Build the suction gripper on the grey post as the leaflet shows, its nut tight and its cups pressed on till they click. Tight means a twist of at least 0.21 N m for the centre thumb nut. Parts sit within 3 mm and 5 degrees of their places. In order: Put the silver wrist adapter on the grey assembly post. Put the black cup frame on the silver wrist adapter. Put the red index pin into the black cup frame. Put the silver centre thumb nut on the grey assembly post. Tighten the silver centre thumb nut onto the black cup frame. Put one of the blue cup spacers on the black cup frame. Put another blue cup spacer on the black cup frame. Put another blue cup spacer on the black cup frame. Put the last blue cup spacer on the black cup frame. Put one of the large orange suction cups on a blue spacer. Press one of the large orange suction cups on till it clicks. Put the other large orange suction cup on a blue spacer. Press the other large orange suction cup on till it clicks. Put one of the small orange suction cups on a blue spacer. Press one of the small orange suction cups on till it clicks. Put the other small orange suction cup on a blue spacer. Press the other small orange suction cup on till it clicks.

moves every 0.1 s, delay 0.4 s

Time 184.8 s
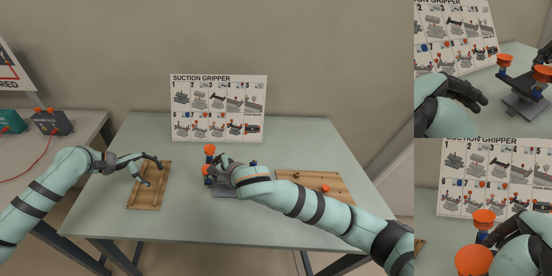C543 R502621339437575519528500596021t512515605i512562606m505537553e591604282 L460623336571565471462500407055t512494605i518427606m503427606e391606261

hold
hold
Rt501507499i501493499
Rt501500500i500499500
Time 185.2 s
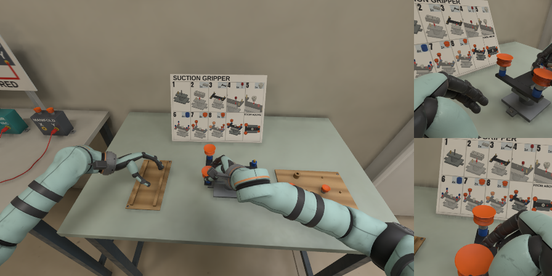C543 R502623339437575519528500596021t512516605i512562606m505537553e592605281 L460623336571565471462500407055t512494605i518427606m503427606e391606261

Rt500499500i500501500
Rt500498500i500501500
R500498499t500498500i500502500
Rt500497500i500502500
Rt500495500i500506500m500500503
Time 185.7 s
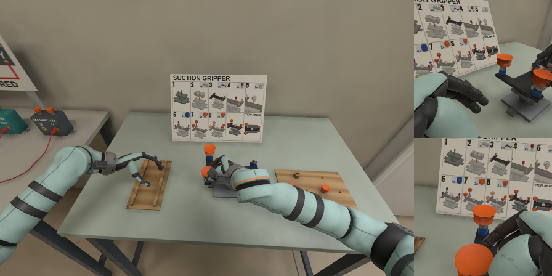C543 R502623339437575519528500596023t513514605i512563606m505537553e592605281 L460623336571565471462500407055t512494605i518427606m503427606e391606261

Rt500496500i500505500m500500505
Rt500498500i500503500m500500507
hold
Rm500500504
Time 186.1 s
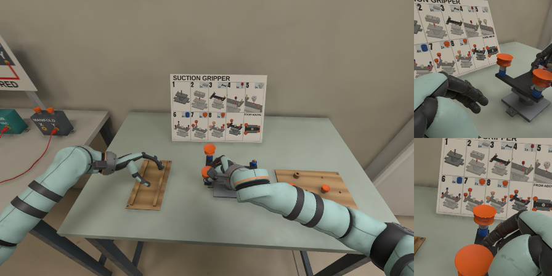C543 R502623339437575519528500596028t512511605i512567606m505537554e591605281 L460623336571565471462500407055t512494605i518427606m503427606e391606261

hold
R501498499m500500502
hold
R501496499
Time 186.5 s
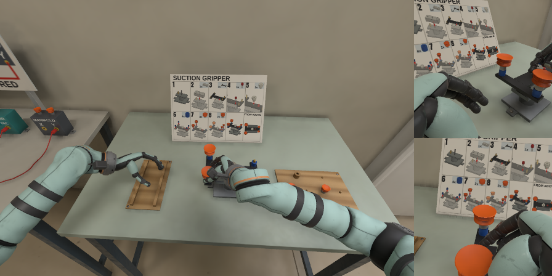C543 R502623339437575519528500596031t512509605i512570606m505537561e591605281 L460623336571565471462500407055t512494605i518427606m503427606e391606261

R501493499
R501490499
R501489499
R500491499499500498500t500504499i500497499
R500495499498500494500t500510499i500491499
R500496499497500492500t500511500i500489500
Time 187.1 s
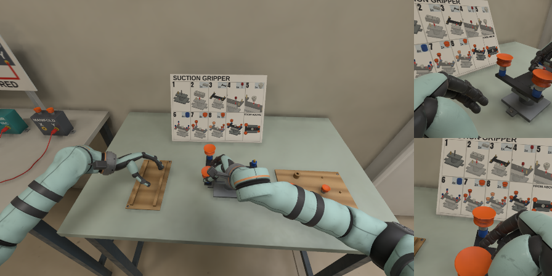C543 R502622339437575519528500596032t512509605i512570606m505537562e591605282 L460623336571565471462500407055t512494605i518427606m503427606e391606261

R499496500497500491500t500511500i500488500
R499497500498500492500t500510500i500489500e492491512
R500497499498500492500t500504499i501494499
R500496499498500493500t502517495i503483494m500500498
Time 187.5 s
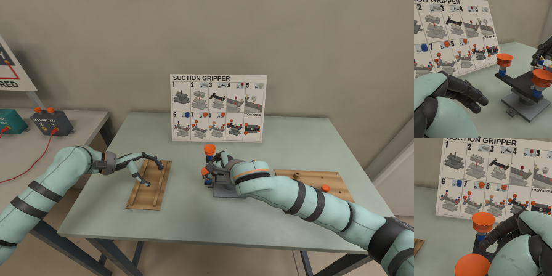C543 R502619339440578518528500596026t513512604i512566605m505537562e590603284 L460623336571565471462500407055t512494605i518427606m503427606e391606261

R500496499498500494500t500502500i500498500m500500501
R501497499499500495500t501507498i501492498m500500499
R500498499499500496500t502517493i503484493m500500498
R500498499499500497500t500499500i500501500m500500501
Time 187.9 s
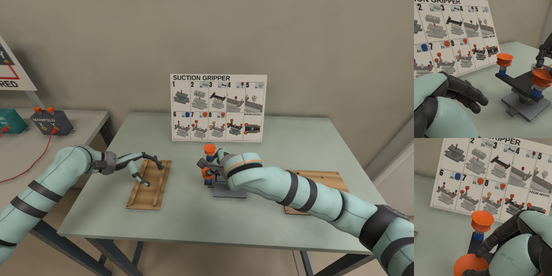C543 R502618339452586514528500596008t513524604i513553605m505537562e586599289 L460622336571565471462500407055t512494605i518427606m503427606e391606261

R501498499499500498500t499493503i499509503m500500501
Ri498510503
Ri499506502
R500500499
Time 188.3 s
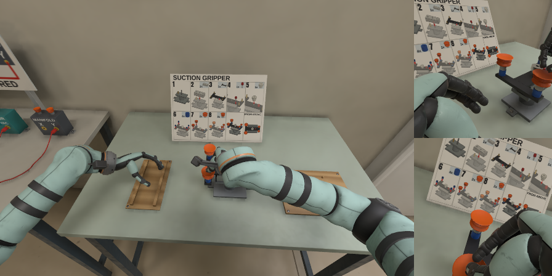C543 R502618339457590512528500596000t514533602i514543602m505537561e584598291 L460622336571565471462500407055t512494605i518427606m503427606e391606261

R500503499
R500505499
R500505499
R500505499
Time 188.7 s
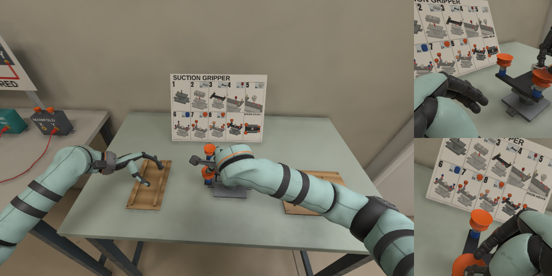C543 R502618339459590512528500596005t513527605i513552605m505537562e583597291 L460622336571565471462500407055t512494605i518427606m503427606e391606261

R500507500500500499500
R499508500
hold
hold
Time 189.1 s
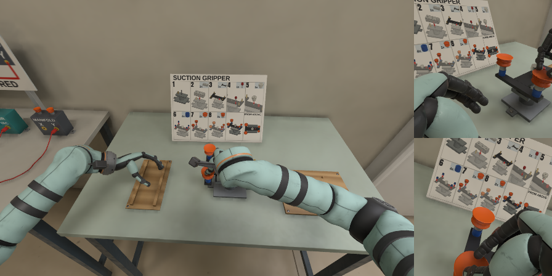C543 R501619340459590512528500596005t513527605i513552605m505537562e583598291 L460622336571565471462500407055t512494605i518427606m503427606e391606261

R500498500t498500499
R503489500500501500500t498497499i499503500
R517482499501503501500t498491500i499509500
R532482497502504502500t500487500i500513500e527493493
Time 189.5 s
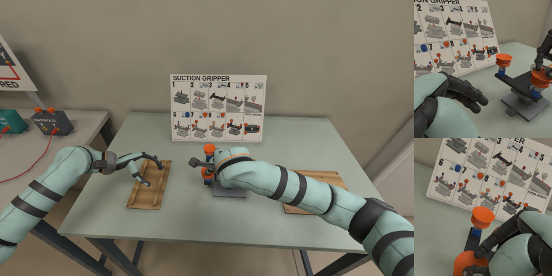C543 R501619340459591512528500596005t514527605i513552605m505537562e582598292 L460622337571565471462500407055t512494605i518427606m503427606e391606262

R544490497502506503500
R551499498502507504500i500506500
R553504499502508504500
R552505500502508503500
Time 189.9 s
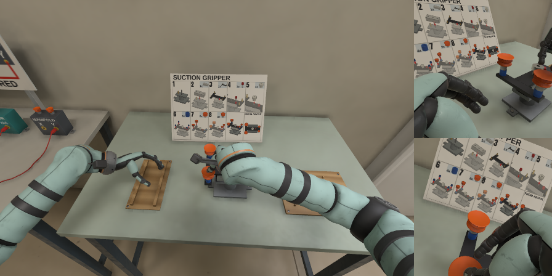C543 R505616339459590513530500595009t512524604i513554605m505537562e585597290 L460622336571564471462500407055t512494605i518427606m503427606e391606260

R552506500502508503500e538494468
R551508500502508504500e535492467
R550511499503508504500e531493465
R550514499503508503500
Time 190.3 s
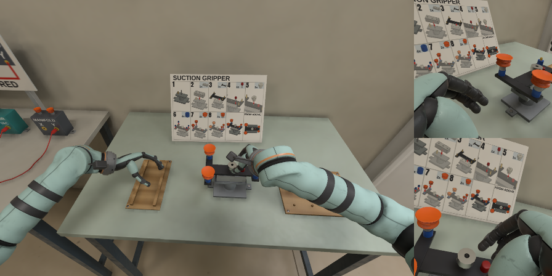C543 R528615340456587521541499591024t512514604i513565605m505537562e606597278 L460622336571565471462500407055t512494605i518427606m503427606e391606261

R549518499502508503500
R547521499502508504500
R544525499502508504500
R542528500502508503500e508500475
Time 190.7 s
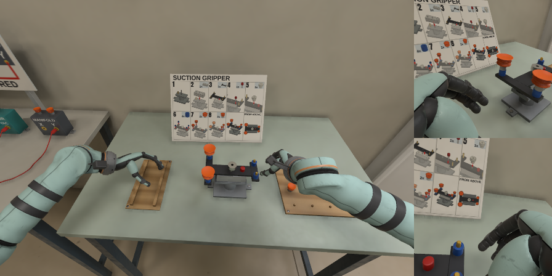C543 R550619341454584529552499586024t512514604i513565605m505537562e620593263 L460622336571565471462500407055t512494605i518427606m503427606e391606261

R536530500502507503500e503504480
R528531500502506502500e499509485
R514526501
R503519502501502500500
